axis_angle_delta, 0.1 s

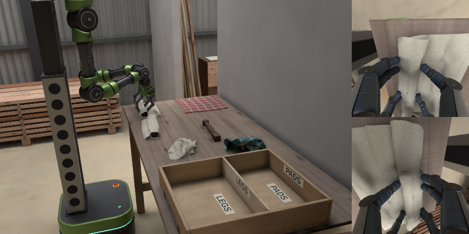R 372 -35 27, -32 11 -94, -95 1 32, 41, tips 0 -29 146, 12 29 147, -12 29 147. L 376 76 26, -32 -9 -94, 95 -7 -32, 42, tips 0 29 145, 12 -29 146, -12 -29 147. Base. Camera 104 -1969 685, 23 91 -35, 97 -26 -4

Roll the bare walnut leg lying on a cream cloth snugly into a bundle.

right position: -0.1 0.0 -0.1; rotation: -0.14 0.99 -0.07 0.2; gripper: 3.2; thumb: 0.0 0.5 0.0; index: 0.0 -0.5 0.0; middle: 0.0 -0.5 0.0
left position: -0.1 0.0 -0.1; rotation: 0.12 0.99 -0.12 0.2; gripper: 3.3; thumb: 0.0 -0.5 0.0; index: 0.0 0.5 0.0; middle: 0.0 0.5 0.0
base: 0.0 0.0 0.0
